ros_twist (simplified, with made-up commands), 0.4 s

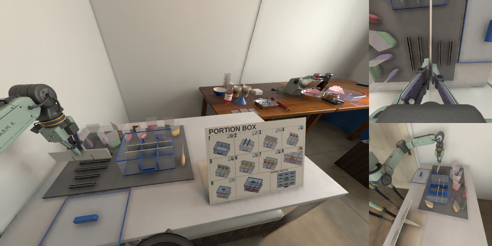R 709 272 143, 0 0 -100, -97 25 0, 2. Base. Camera 238 -29 542, 75 -27 -60, -34 -94 0

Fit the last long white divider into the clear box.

twist: {linear: {x: -0.036, y: -0.146, z: 0.119}, angular: {x: 0.01, y: 0.01, z: -0.17}}
gripper: {position: 0.000}
cmd_vel: {linear: {x: 0.000, y: 0.000}, angular: {z: 0.000}}
